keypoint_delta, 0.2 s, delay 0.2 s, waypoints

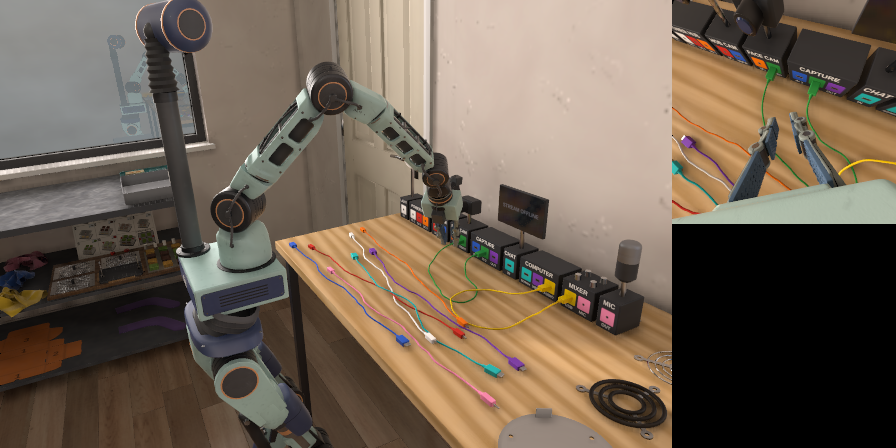R 295 582 1324, 24 86 44, 88 0 -48, 23. Base. Camera 685, -2 36 93, 100 6 0

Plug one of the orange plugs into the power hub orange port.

R456501576468500502476500521 B500500500
